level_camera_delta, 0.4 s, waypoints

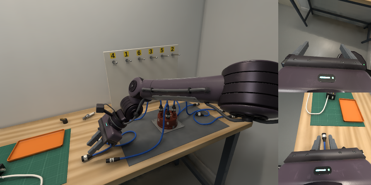R -195 371 375, -74 64 -21, -39 -16 91, 27. L -15 264 -281, -45 73 51, 79 7 61, 110. Camera 1246, -2 40 92, 100 6 0

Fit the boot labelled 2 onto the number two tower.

R480535494500500501500 L500500500500500500500
